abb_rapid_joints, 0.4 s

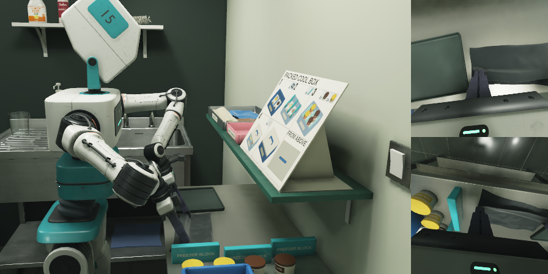R joints 73 55 -108 139 -148 78 93, 366 -192 43, 44 1 -90, -3 100 0, 2. L joints 96 11 -124 124 -129 73 -54, 379 46 44, 44 1 -90, 2 -100 0, 2. Torso joints 409. Base. Camera 295 -1350 673, 11 96 -24, 99 -11 1
T_ROB_R: MoveAbsJ [72.7,55.1,-107.7,139.3,-147.6,78.2,93.2], vmax, fine, tool0;
T_ROB_R: g_MoveTo 1.7;
T_ROB_L: MoveAbsJ [95.7,10.7,-124.1,123.6,-128.8,73.5,-53.7], vmax, fine, tool0;
T_ROB_L: g_MoveTo 2.1;
Set_torso [408.5];
Set_base [0.0,0.0,0.0];

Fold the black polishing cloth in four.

T_ROB_R: MoveAbsJ [69.8,55.0,-109.2,140.3,-152.0,79.0,95.3], vmax, fine, tool0;
T_ROB_R: g_MoveTo 2.2;
T_ROB_L: MoveAbsJ [93.6,9.7,-125.5,124.5,-131.5,74.8,-50.9], vmax, fine, tool0;
T_ROB_L: g_MoveTo 0.0;
Set_base [0.2,0.2,0.0];
